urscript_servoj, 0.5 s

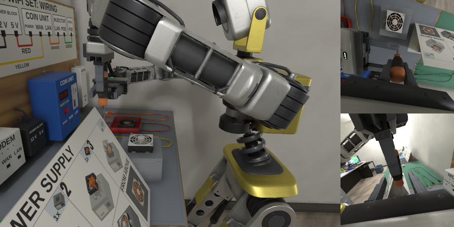R joints 73 50 -79 104 -17 38 -84, 440 -15 272, 0 100 -6, 100 0 0, 60. L joints 113 11 -89 80 -70 98 -110, 441 0 301, 3 0 -100, 0 100 0, 29. Torso joints 388. Base. Camera 278 616 447, -6 -94 -34, -100 4 6
servoj([1.2753, 0.8777, -1.3761, 1.8082, -0.3032, 0.6633, -1.4734]) # right
rq_move(117) # right
servoj([1.9743, 0.1943, -1.5611, 1.3908, -1.2246, 1.7174, -1.9185]) # left
rq_move(188) # left
set_torso([0.388])
set_base([0.000, 0.000, 0.0000])

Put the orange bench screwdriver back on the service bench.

servoj([1.2776, 0.8522, -1.3817, 1.8075, -0.3160, 0.6372, -1.4648]) # right
rq_move(255) # right
rq_move(255) # left
set_base([0.000, 0.000, 0.0003])
